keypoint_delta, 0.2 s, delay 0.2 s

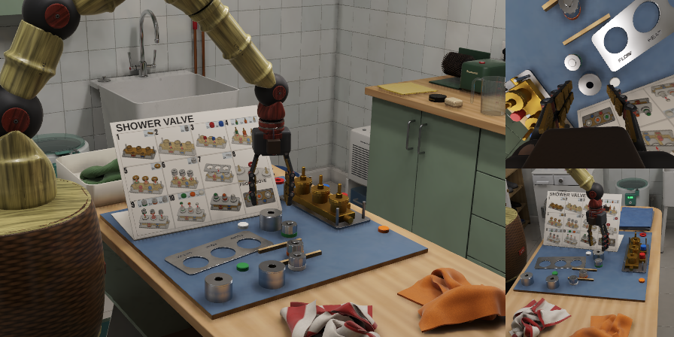R 51 660 1710, 1 100 0, -99 1 -12, 74. Base. Camera 755, 0 32 95, 100 -1 0

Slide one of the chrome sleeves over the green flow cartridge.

R502502501500499500500499500
